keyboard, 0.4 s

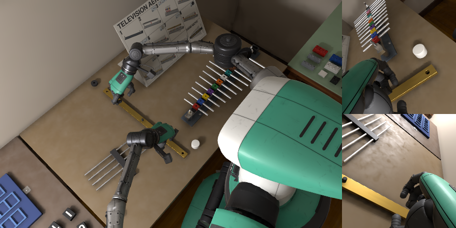R -192 992 620, 0 100 -2, -72 -1 -70, 19, tips 17 23 107, 17 70 108, 6 44 74, -10 41 66, -21 39 60. L -17 996 421, 0 100 -1, -66 0 -75, 18, tips 17 -23 106, 17 -68 107, 6 -44 74, -10 -40 65, -21 -39 59. Base. Camera 1835, 0 87 48, 100 0 0

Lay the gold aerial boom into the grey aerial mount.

R> a19 f17 w4 q2 L> d9 f14 w16 thumb 0 2 1 index 0 -5 2 middle 0 0 1 ring 0 0 2 little -1 0 1
